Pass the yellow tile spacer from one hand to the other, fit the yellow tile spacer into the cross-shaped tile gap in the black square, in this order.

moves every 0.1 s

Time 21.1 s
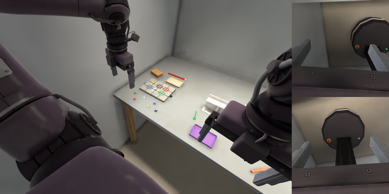C545 R544572275500600500569500428110e575486202 L475579355500600500569500428110e420500304

R500500498500500500460 L500499498500500500460
R500500498500514500460 L502503500501498500460
R500499498500536500460 L505510502502496499460
R500499499500549500500 L509518504502493499500
R500500500500553500460 L512524506503490498460
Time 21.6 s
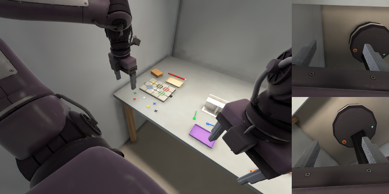C545 R544572275500600500519500402073e578488205 L478586357501600502575501434082e420503308

R500500499500553500460 L513526507504490498460
R500499498501553500462 L512526507504490498460
R500499498501553500500e507506506 L513525506504489498472
R500500498500552500500 L513525506504489498500
R499500498500552500500 L512526507504489498500
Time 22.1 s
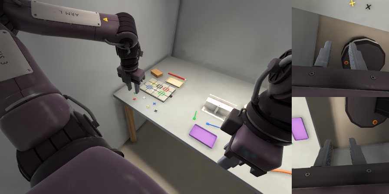C545 R544572275500600500426500433032e583492208 L485601362503599510587502451032e421510317

R500500498500553500500e503504506 L513526507504490498500
R500499499500553500500e499500502 L513526507504490498500
R500499498500553500500e497498500 L513526506504489498500
R500500498500553500500e498499500 L512525506504489498500
R500500498500553500500e500501503 L512525506504490498500
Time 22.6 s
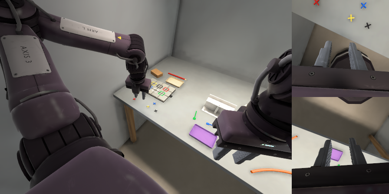C545 R544572275500600500404500529032e584492209 L493616366503598517596502470032e427516327

R500500498500553500500e499500502 L513526507504490498500
R500499499500553500500 L513526507504489497500
R500499498500552500500e498499501 L511522505504491498500
R499500498500552500500e498498500 L508516504503494499500
R499499498500539500500 L505508501502496499500
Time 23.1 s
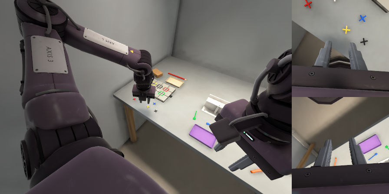C545 R544572275500600500471500596032e584492209 L498629370503597524599501487032e437520334

R500500498500517500500
L500499499
L499499499
hold
hold
R500499498
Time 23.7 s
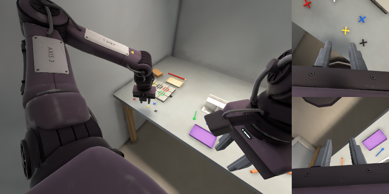C545 R544572275500600500479500598032e585493210 L499629370503597524599500487032e437520335

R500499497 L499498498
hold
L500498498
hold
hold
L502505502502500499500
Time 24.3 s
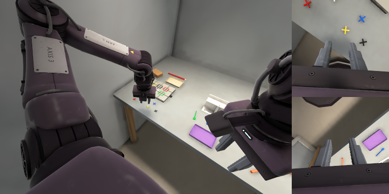C545 R544572275500600500479500598032e585493209 L499629370503597524599500487032e437520335

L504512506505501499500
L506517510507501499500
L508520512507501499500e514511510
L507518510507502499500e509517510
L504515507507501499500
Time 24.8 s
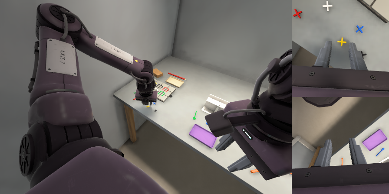C545 R544572275500600500479500598032e584493209 L502638375505594535599500485032e442525339

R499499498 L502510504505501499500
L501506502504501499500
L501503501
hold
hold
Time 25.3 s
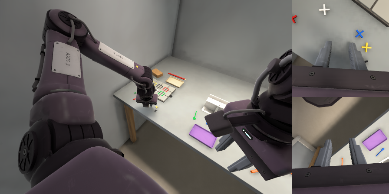C545 R544571274500600500479500598032e585493209 L503642377506591540599500484032e444528340

hold
L510498498
L521499497500499500500e519505507
L526499497e514517509
L525499498500499500500e509525509
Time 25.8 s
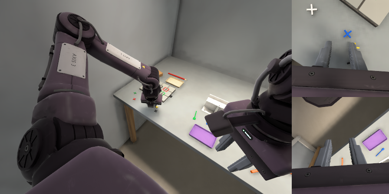C545 R544572275500600500479500598032e584493209 L510642377506591540599500485032e449531343

L519499499e507521507
L513499498500499500500e506515505
L507498498e505509503
hold
hold
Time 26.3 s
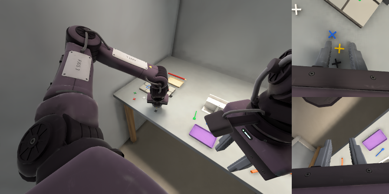C545 R544571274500600500479500598032e584493209 L517642377505591540599500487032e450538345

hold
L500505500
L499509500e507499501
L499507500e507499501
L500502500e503498500
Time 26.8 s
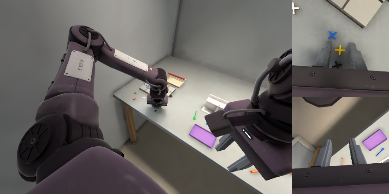C545 R544571274500600500479500598032e584493209 L516645377505591540599500486032e452537345

L500500499
hold
hold
L500499499501500500496
hold
hold
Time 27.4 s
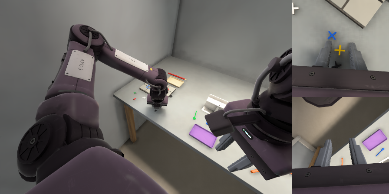C545 R544571274500600500479500598032e584493209 L517645377506591541599500486032e453537345

hold
L500499499500500500496
hold
L500499499500500500496
hold
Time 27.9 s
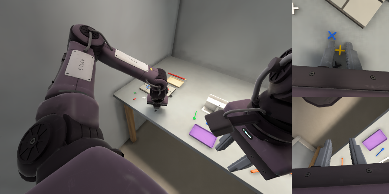C545 R544571274500600500479500598032e584493209 L517645377506591541599500486020e453537345

L499499499500500500496
hold
L500499498500501500500
L503499497500504500506
L506500495500508500500e504496500
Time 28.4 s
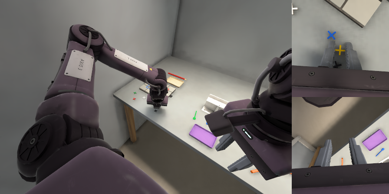C545 R544571274500600500479500598032e584493209 L517645377507591540599500484019e452537345

L510500492500513500500e505491499
L513500489500516499500e503493499
L514500488500518500500e499497499
L515500487500518500500e501499500
L515500486500518500500e505493499
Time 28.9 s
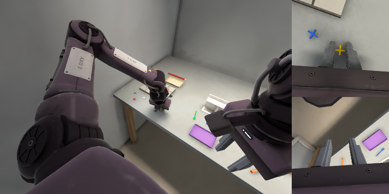C545 R544571275500600500479500598032e585493209 L524645372519591536589500455019e453534345

L515500486501518500500e510491499
L515500485500517500500e508493499
L515500484500517500500
L514500483500518500500
L515500484500518499500
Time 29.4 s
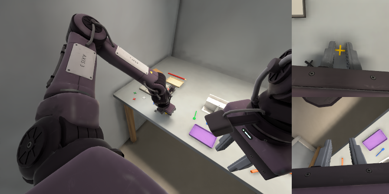C545 R544571275500600500479500598032e584493209 L532645364530591528569500427019e456530344

L514500484500518500500
L513500483500517500500
L511500485500515500500
L509500487500513500500
L507500491500509500500
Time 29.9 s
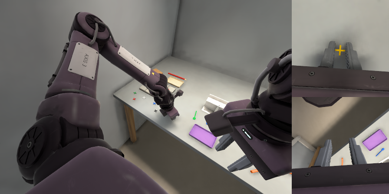C545 R544571275500600500479500598032e584493209 L539645357536591519545500411019e458530344

L504500495500505500513
L501500497
L501500498500501499500
hold
hold
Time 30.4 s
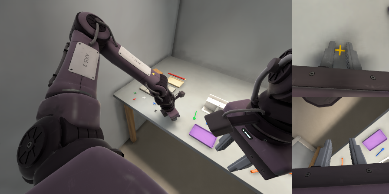C545 R544571275500600500479500598032e584493209 L540645355538591516538500408019e459530344

L500500499
hold
hold
hold
hold
L499499501
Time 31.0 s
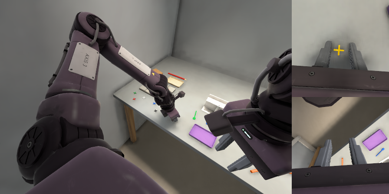C545 R544571275500600500479500598032e584493210 L540645355538591515538500407032e459530344

L500493501
L500487500
L500488498
hold
hold
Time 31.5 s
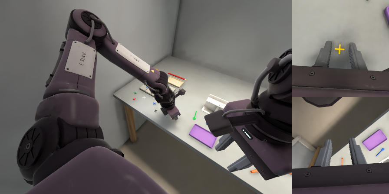C545 R544571275500600500479500598032e584493209 L540642355538591516538500408032e457528343

hold
hold
hold
R499506506501505501500 L499492499501500496500
R498514515502510503500 L498484500501501490500
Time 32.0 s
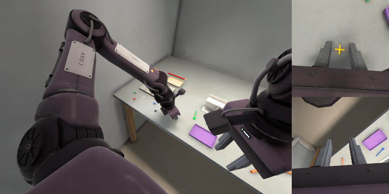C545 R544573276499600500482500598032e585494211 L540640355540590516538499408032e454528343

R498520524502513504500 L495478500500502486500
R498522529503516504500 L493474501500502484500
R498522527503516504500 L491473501501502484500
R498519523503514504500 L490474500501502485500
R499517520503512504500 L494476497500503487500
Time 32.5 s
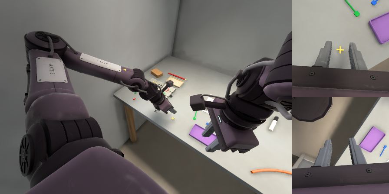C545 R543584290492600505510495599032e588502222 L536627355565575515533490406032e424542335

R499515518502510503500 L495479497500502489500e460563474
R500513516502509503500 L492482499500501490500e470560470
R499512515502509503500 L488484502500500491500e478542471
R499514518502511503500 L489478501500501489500
R499520524503514504500 L486470501500502485500
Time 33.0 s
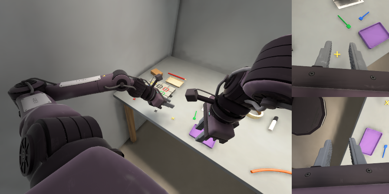C545 R543593301488599511529493595032e590509230 L532616356579559513527483405032e407571318

R499524529503516505500e500519519 L482466502501502483500
R498524530503517505500 L481464502501502482500
R499524530503518505500 L481463502500503482500
R499524530504518505500 L480463502500503482500
R499524530504517505500 L481464502500502482500e498514476
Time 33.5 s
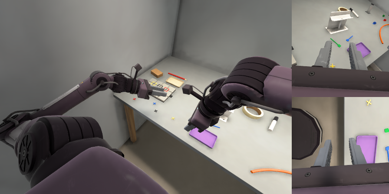C545 R542607319484597520560493580032e590521240 L521596358595529509516477404032e402587297

R499524530503517505500 L481463502501502481500
R500524530503518505500 L483466501501503482500
R499525531504518505500 L486472501500502485500
R499525530504517505500 L490478501500501489500
R500524530503517505500 L494484499501501492500
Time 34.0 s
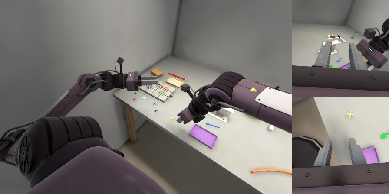C545 R542621336483593531583497555032e586536250 L512580359600500506506474404032e404594288

R500521527503516505500 L496490498501501495500
R499516520503512503500e488516511 L498496499500501498500
R500510512502508502500e491508507
Re495504504 L500499498
R500499500
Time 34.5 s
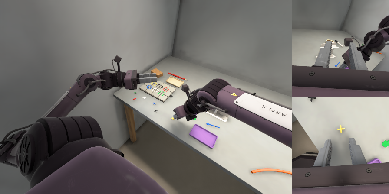C545 R542629346484592537593500538032e582543254 L511578359600495505503474403032e404595288

hold
hold
hold
R498505503502500501500
R497511507505500502500
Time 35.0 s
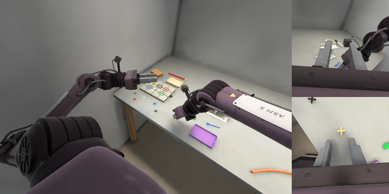C545 R541631348483590539592500538032e582544255 L511578359600495505503474403032e404595288

R496516511507500502500
R496519513507500502500
R495518511507500503500
R496514509507500502500
R498510505505500502500
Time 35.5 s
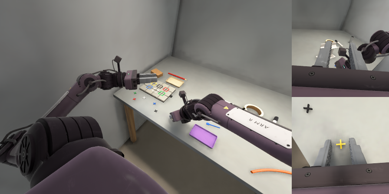C545 R539640354480584550592500538032e582554255 L511578359600495505503474403032e404595288

R498507502503500501500
R500503500502500500500
hold
hold
hold
R499503500500500501500
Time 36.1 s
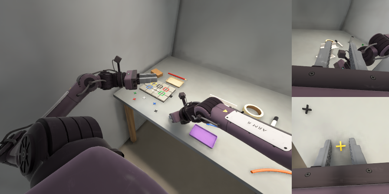C545 R539642355479583552592499538032e582556255 L511578359600495505503474403032e404595288

R499507501
R499507500
R499504499
hold
hold
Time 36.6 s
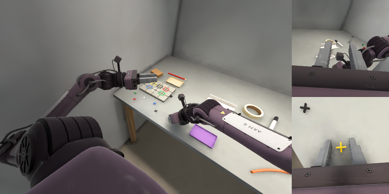C545 R538645355478583552592500538032e581558255 L511578359600495505503474403032e404595288

R501499499500500500496
hold
hold
R499499498500500500496
R499499498500500500496
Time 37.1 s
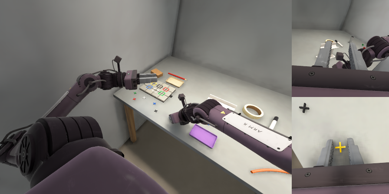C545 R538645356479583552592500538026e581558255 L511578359600495505503474403032e404595288

R500499498500500500496
R500499499500500500496
R500499499500500500496
R500499499500500500496
hold
R500498498501500500496
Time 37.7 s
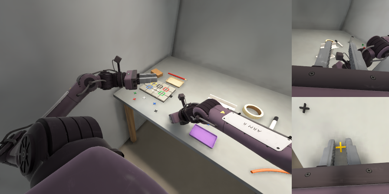C545 R538645356478583551592500538019e581558255 L511578359600495505503474403032e404595288

R499493497
R499487496
R499483494e503487499
R498482492
R498488494
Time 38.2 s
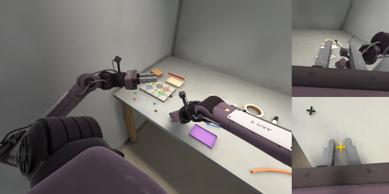C545 R538638353479583552592500538019e584553254 L511578359600495505503474403032e404595288

hold
hold
hold
R500497499498501505500 L502500498
R501494499497502510500 L505501498
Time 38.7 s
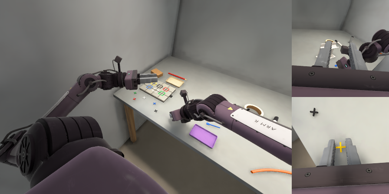C545 R537637353476583551593503537019e584553253 L512578359600495505503474403032e405595288

R502491499496503513500 L507502498
R502490499495504516500 L508502498
R502488499495504517500 L508503497
R502488499495504517500 L507503497
R502488500495505518500 L507503497
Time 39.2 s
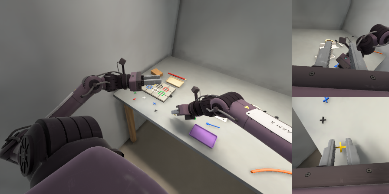C545 R538631354454576546589537528019e588558250 L516580359600495505503474403032e405595290

R502487500495505518500 L508503498
R502487499495504517500 L508503498
R502487499495504517500 L508503498
R502487500495504517500 L508503497
R502486500495504517500 L508503497
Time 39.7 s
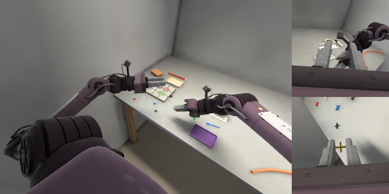C545 R539624354434562543573567515019e590563248 L521582358600495504503474403032e406596292

R502485500495504517500 L508504498
R502486500495504517500 L508503498
R502486500495504517500 L508503497
R502486500495504518500 L507503497e501498505
R502485500496505518500 L507503498
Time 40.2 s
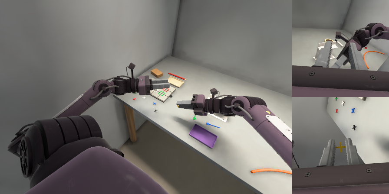C545 R541617355420541544547588502019e589569247 L525585358600495505503474403032e407597294

R501486500495505517500 L508503498
R502486500495504517500 L508503497
R502485500495504517500e498509498 L508503498
R502485499495504517500 L508503498
R502485499496504517500 L508503497
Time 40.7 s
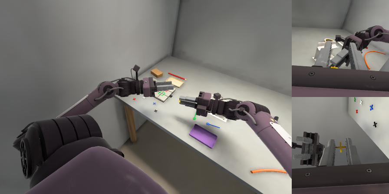C545 R542609356414518548515598490019e589575245 L530587357600495505503474403032e409597296

R502486499495504517500 L508503497
R502485500495504517500 L508504498
R502485500495505518500 L508503498
R501486499495505518500 L507503498
R501486499496504517500 L507503497
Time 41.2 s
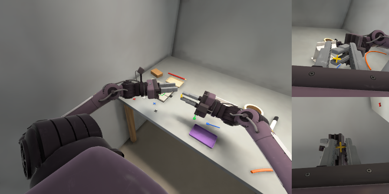C545 R543601357417495555481596480019e587585242 L535589357600495505503474403032e411598298

R501486499496504516500 L508502497
R500487499496504515500 L507503498
R501490499496503512500 L505502498
R501493499498502509500 L504501498
R500495499499502506500
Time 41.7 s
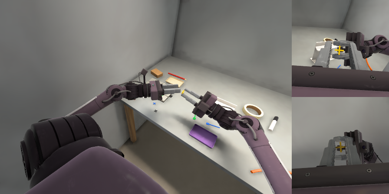C545 R544596357423480560458587475019e584593238 L538591357600495505503474403032e412599300

L501500498
R500498498
hold
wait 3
R499498498
hold
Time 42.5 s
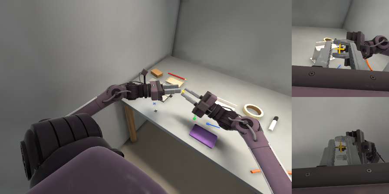C545 R544596357423479561457587475019e584594237 L538591356600495505503474403032e412599300

R499499498
L500499499
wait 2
L504500498
L509501498500500499500
L510502498
